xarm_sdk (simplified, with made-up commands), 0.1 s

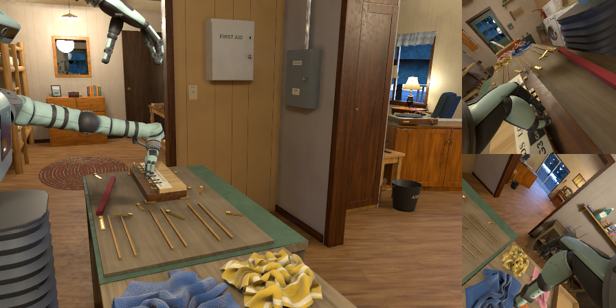R 379 -412 521, 0 0 -100, 100 0 0, 81, tips 13 -10 103, 18 89 104, 3 90 105. L 534 327 60, -24 1 -97, 3 100 0, 4, tips 14 -26 105, 13 -50 106, 6 -37 56. Base. Camera 258 -1178 506, 39 89 -23, 92 -40 1
right.set_servo_cartesian([379.3, -412.0, 520.7, -179.8, -0.1, 89.9])
right.set_gripper_position(850)
right.move_thumb(12.6, -10.3, 103.3)
right.move_index(17.8, 89.0, 104.3)
right.move_middle(3.4, 89.6, 105.3)
left.set_servo_cartesian([533.5, 326.6, 60.3, -180.0, -14.2, 178.4])
left.set_gripper_position(45)
left.move_thumb(13.6, -26.4, 104.9)
left.move_index(13.3, -49.8, 106.4)
left.move_middle(5.8, -36.8, 56.2)
base.move(0.0, 0.0, 0.0)

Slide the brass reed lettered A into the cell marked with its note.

right.set_servo_cartesian([379.2, -411.9, 520.8, -179.8, -0.2, 89.9])
left.set_servo_cartesian([533.0, 326.5, 60.4, -179.9, -14.2, 178.4])
left.set_gripper_position(87)
left.move_thumb(13.6, -22.4, 104.9)
left.move_index(12.8, -54.9, 106.4)
left.move_middle(5.7, -36.8, 56.7)
base.move(0.0, 0.2, 0.0)
